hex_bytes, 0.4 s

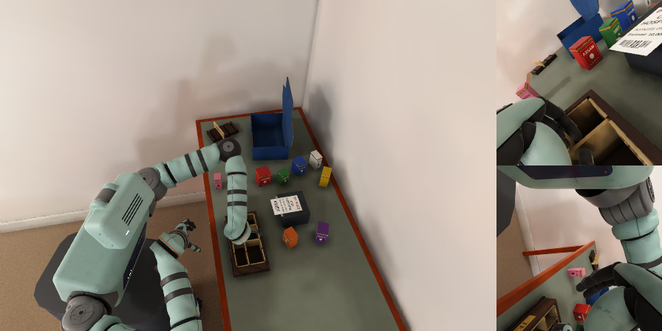R -179 969 535, 48 86 18, -35 0 94, 70, tips 13 -1 105, 18 81 106, 3 81 105. L -12 1153 686, 18 98 8, 16 6 -99, 6, tips 15 -26 90, 15 -53 91, 6 -37 60. Base. Camera 1956, 0 75 66, 100 0 0

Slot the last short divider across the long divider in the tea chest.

80080080080080080022E8008008008008008008008008008157F779F800800800EC8800800800800800800800800800800800800
